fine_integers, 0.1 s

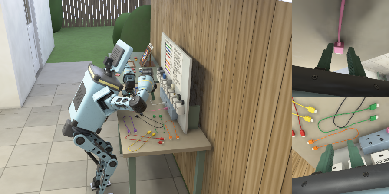R 405 -322 252, 20 -6 -98, 30 95 1, 30. L 327 231 23, -10 49 -86, -98 -21 0, 30. Base. Camera -300 -2218 1160, 29 87 -41, 95 -32 0
40472,-32188,25198,4479,28990,-389,2971,32749,23050,2269,-21398,17306,5768,2972,0,0,0

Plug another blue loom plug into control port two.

40471,-32178,25186,4479,28990,-392,2971,32779,22829,2668,-21389,17321,5761,2971,0,-1,-1
